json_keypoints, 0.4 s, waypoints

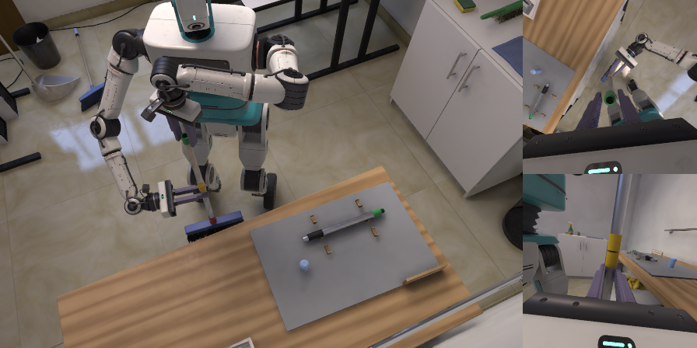R 362 8 51, -34 94 0, 94 34 0, 21. L 366 3 385, 1 0 -100, -33 -94 0, 38. Base. Camera 985 326 1309, -49 -8 -87, -12 99 -3
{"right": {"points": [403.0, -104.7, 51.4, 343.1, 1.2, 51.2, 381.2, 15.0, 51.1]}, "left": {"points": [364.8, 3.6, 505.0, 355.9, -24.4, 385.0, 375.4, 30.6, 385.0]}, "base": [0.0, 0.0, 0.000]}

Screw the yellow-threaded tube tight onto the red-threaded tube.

{"right": {"points": [403.7, -104.2, 51.8, 353.1, 5.1, 51.5, 371.9, 11.9, 51.5]}, "left": {"points": [365.1, 2.9, 505.7, 381.7, -20.7, 385.6, 348.8, 27.5, 385.8]}, "base": [0.1, 0.2, 0.000]}
